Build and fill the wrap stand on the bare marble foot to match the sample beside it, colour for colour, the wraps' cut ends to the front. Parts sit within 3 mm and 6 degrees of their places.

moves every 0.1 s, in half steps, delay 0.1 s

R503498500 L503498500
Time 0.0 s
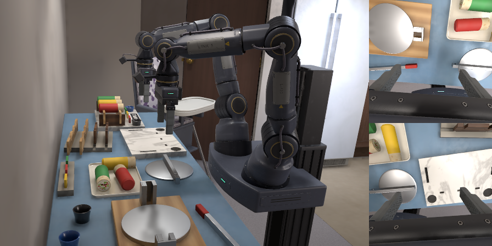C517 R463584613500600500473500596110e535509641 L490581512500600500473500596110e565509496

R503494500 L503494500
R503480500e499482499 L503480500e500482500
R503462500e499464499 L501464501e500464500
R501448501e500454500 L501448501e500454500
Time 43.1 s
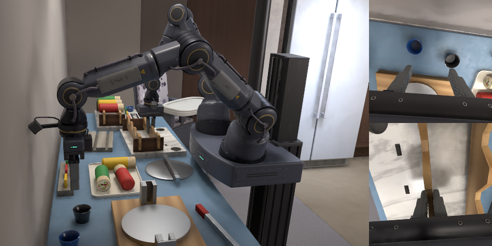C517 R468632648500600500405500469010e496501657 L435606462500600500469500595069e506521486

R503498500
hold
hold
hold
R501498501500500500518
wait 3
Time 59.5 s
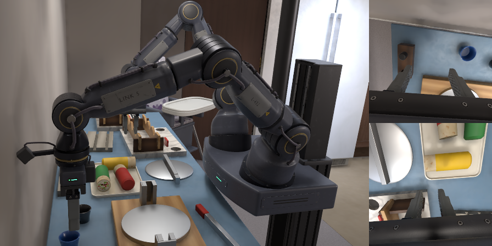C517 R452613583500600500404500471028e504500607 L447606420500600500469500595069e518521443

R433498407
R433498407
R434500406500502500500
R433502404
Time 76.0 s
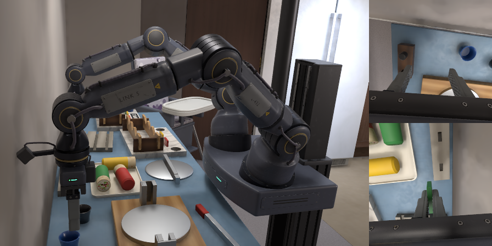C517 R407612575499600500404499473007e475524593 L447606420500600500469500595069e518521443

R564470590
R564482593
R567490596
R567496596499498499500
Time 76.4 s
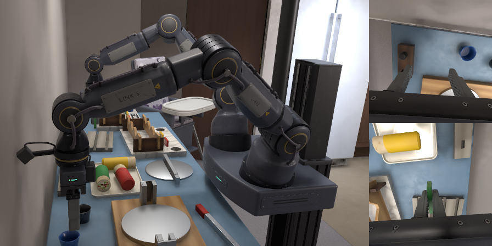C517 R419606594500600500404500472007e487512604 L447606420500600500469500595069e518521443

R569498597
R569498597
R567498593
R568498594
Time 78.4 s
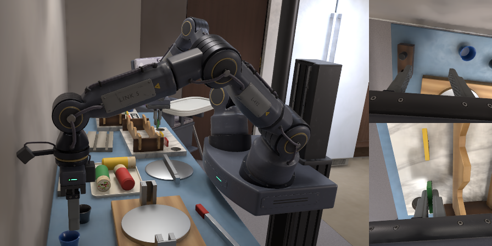C517 R474630673500600500405500469007e512513636 L447606420500600500469500595069e518521443

R504504498
R501498499
R501498499
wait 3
R503498497
hold
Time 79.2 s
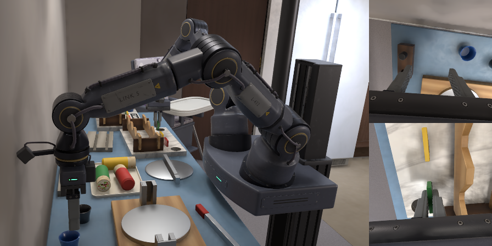C517 R474631672500600500405500469007e512514636 L447606420500600500469500595069e518521443

hold
hold
R501500499
R500504500
R500508500
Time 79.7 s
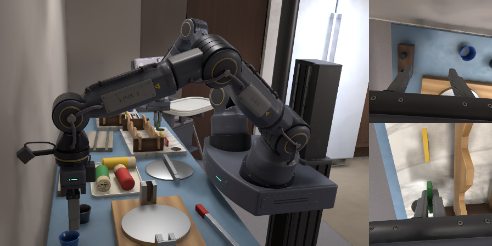C517 R474631672500600500405500469007e512514636 L447606420500600500469500595069e518521443

R501510501
R503510500
R503510500
R501508499
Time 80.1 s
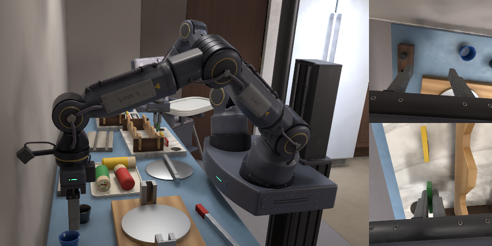C517 R474634672500600500405500469007e511515637 L447606420500600500469500595069e518521443

R503508500
R503508500
R503510500
R501508499
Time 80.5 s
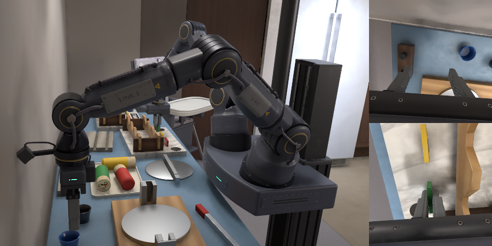C517 R474636672500600500405500469007e510516638 L447606420500600500469500595069e518521443

R501508499
R501508499
R503510500
R503508500
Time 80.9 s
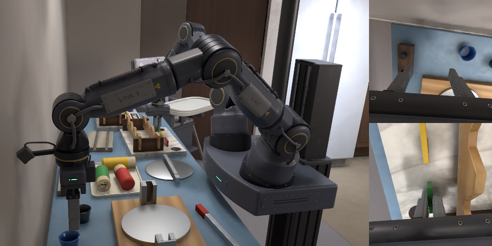C517 R474638672500600500405500469007e509518639 L447606420500600500469500595069e518521443

hold
hold
R503498500
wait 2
R501498499
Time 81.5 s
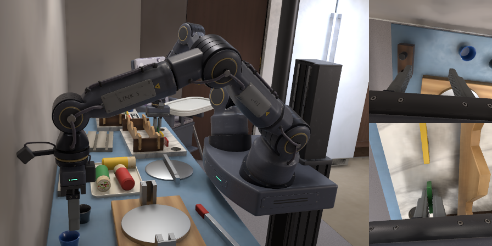C517 R474639672500600500405500469007e509518639 L447606420500600500469500595069e518521443

R501498499500500500517
hold
hold
hold
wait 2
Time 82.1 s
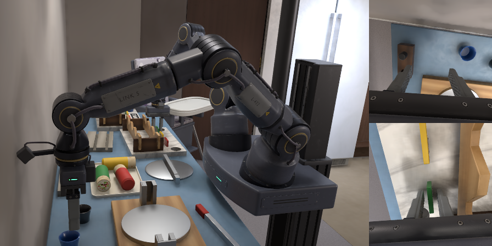C517 R474639672500600500405500469024e509518639 L447606420500600500469500595069e518521443

hold
R501488499
R501474499
R501444499
R501416499
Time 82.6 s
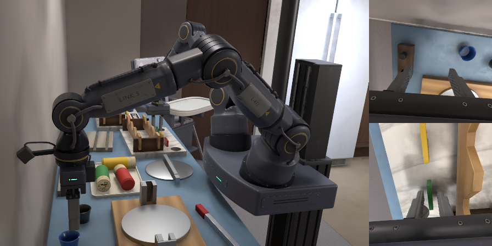C517 R474636672500600500405500469024e510517638 L447606420500600500469500595069e518521443

R499402489500506500500
R499414472500512500500
R492432444500522500500
R484450413500532500540
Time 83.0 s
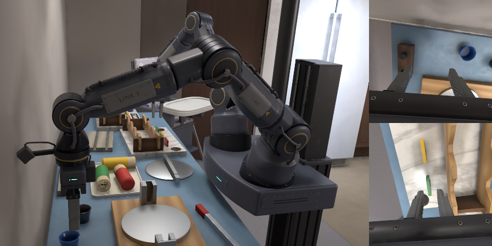C517 R474617669500600500403500474024e516507631 L447606420500600500469500595069e518521443

R481468393500536500540
R480480388500538500540
R479488386500540500538
R479492386499540501500
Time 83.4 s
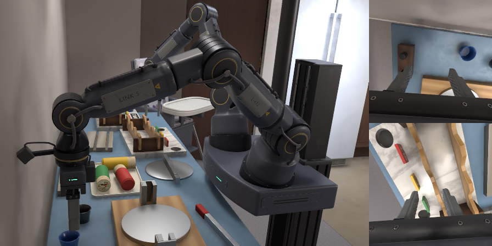C517 R469612647500600501400500500053e519499621 L447606420500600500469500595069e518521443

R477496385499538501500
R479498386499538499500
R479500386499540499500
R479498386500540500500
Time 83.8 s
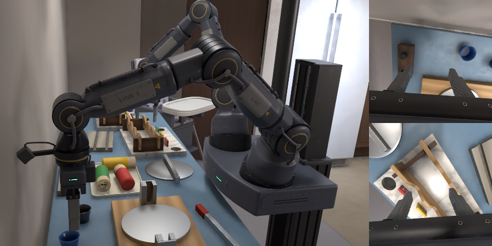C517 R464611624500600500404500527069e519496616 L447606420500600500469500595069e518521443

R479498389499538501500
R480498388499538501500
R479500386499540501500
R477500385500540500500
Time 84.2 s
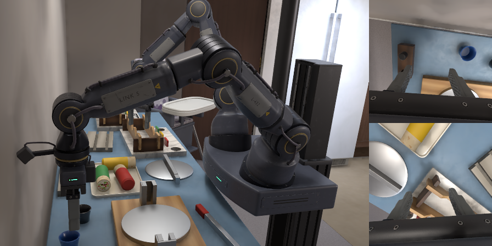C517 R459611601500600500414499552069e515496611 L447606420500600500469500595069e518521443

R477500388499540499500
R479498389499538499500
R480498388499538501500
R479498386499540501500
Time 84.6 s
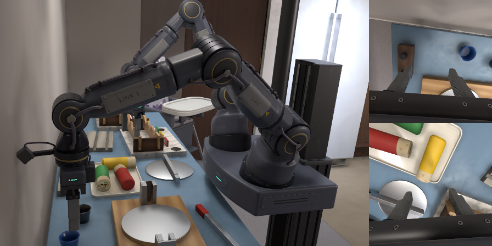C517 R454611577500600501432500573069e506497602 L447606420500600500469500595069e518521443

R480498391499538501500
R480498391500538500500
R479500389500538500500
R479500386497538500500
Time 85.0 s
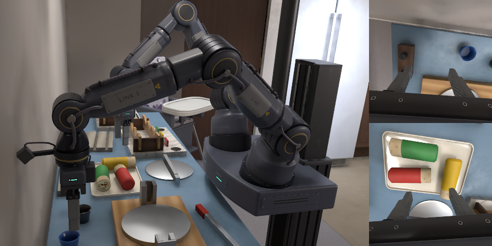C517 R449611554500600501455499589069e499500589 L447606420500600500469500595069e518521443

R477498388499538501500
R479498386499540501500
R479500389500538500500
R479500389500538500500
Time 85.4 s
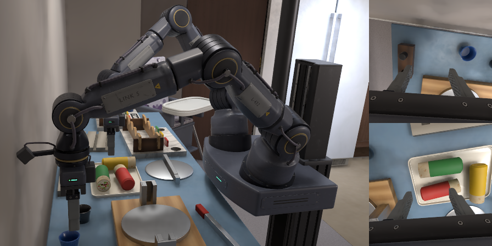C517 R444611530500600501481499598069e493504573 L447606420500600500469500595069e518521443

R478502391499538501500
R479506392499538501500
R479514392499538501500
R480522391499538501500
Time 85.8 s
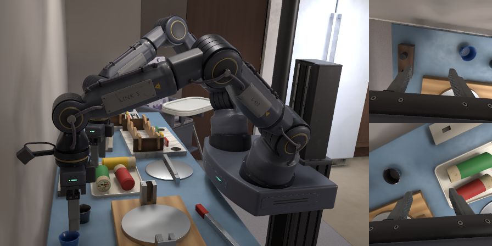C517 R439612507500600501508499600069e490512555 L447606420500600500469500595069e518521443

R481536399499538501500
R483552406499538501500
R485564427497534500500
R490570451497528500500
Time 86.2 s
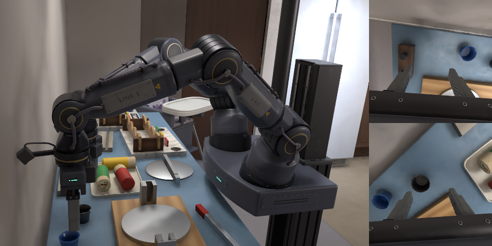C517 R435621486500600501535499594069e487528538 L447606420500600500469500595069e518521443

R493558478499518501500
R498540493499508501500
R500520500
hold
